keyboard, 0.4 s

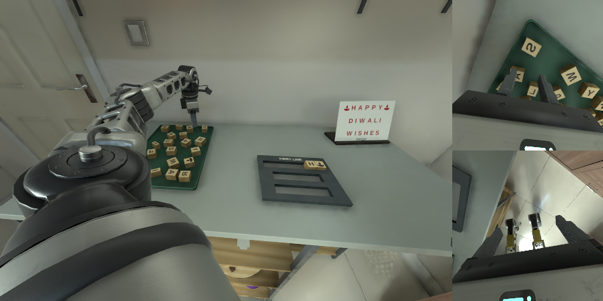R 344 211 36, 0 100 0, 61 0 -79, 110. L -154 327 658, -2 100 7, 30 8 -95, 44. Base. Head 52 37. Camera 395, 0 61 80, 100 0 0

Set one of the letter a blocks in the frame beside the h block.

L> a26 f9 w15 q1
